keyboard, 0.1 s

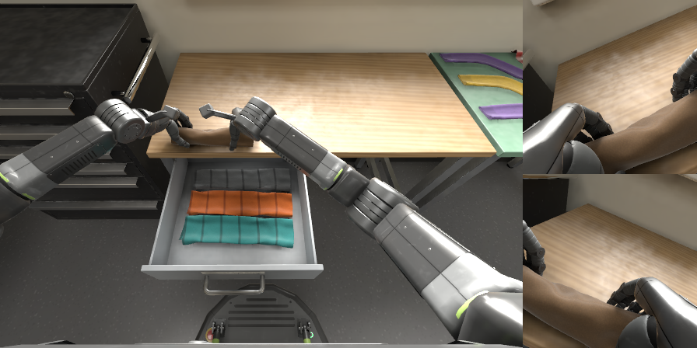R -85 522 476, -30 95 4, 0 -4 100, 63, tips 15 9 124, 21 86 125, 4 87 125, -13 85 122, -28 86 109. L -222 521 477, 31 95 6, 0 6 -100, 37, tips 15 -19 124, 21 -71 125, 4 -71 125, -13 -66 122, -27 -68 109. Base. Head 0 52. Camera 1322, 0 84 55, 100 0 0

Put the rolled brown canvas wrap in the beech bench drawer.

R> f1 s2 i1 x9 thumb 0 -2 0 middle 0 -2 0 ring 0 2 0 little 0 1 0 L> s1 x1
